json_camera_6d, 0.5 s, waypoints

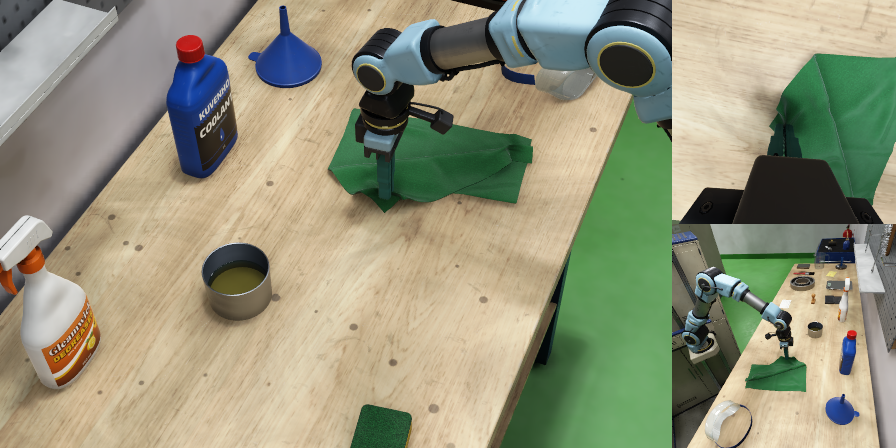R 75 -54 1548, 4 66 75, 34 -71 61, 2. Camera 1164, -4 -66 -75
{"arm": {"position": [0.075, -0.054, 1.548], "rotation": [-0.940, -0.228, 0.255, 0.340, -0.715, 0.611], "gripper": 0.002}}

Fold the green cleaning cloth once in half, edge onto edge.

{"arm": {"position": [0.064, -0.135, 1.539], "rotation": [-0.998, -0.002, 0.064, 0.044, -0.754, 0.655], "gripper": 0.000}}
